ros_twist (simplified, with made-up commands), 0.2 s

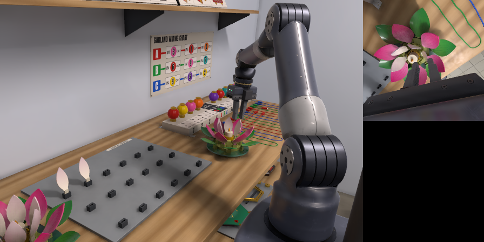R 409 -411 140, 3 5 -100, -50 -87 -6, 22. Base. Camera -26 664 525, 51 -79 -34, -83 -56 4

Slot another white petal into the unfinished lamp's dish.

twist: {linear: {x: 0.084, y: 0.180, z: 0.097}, angular: {x: 0.00, y: 0.00, z: 0.39}}
gripper: {position: 0.022}
cmd_vel: {linear: {x: 0.000, y: 0.000}, angular: {z: 0.00}}
